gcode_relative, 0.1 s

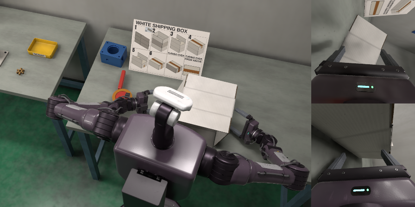R 528 -233 98, 45 87 -20, 34 4 94, 110. L 489 165 97, 62 -76 -20, 34 3 94, 110. Base. Camera -483 -155 1639, 52 18 -84, 36 -93 3

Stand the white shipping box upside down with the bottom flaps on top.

T1 G91 G1 X-1.4 Y9.9 Z0.0
T2 G91 G1 X1.1 Y-10.8 Z0.0
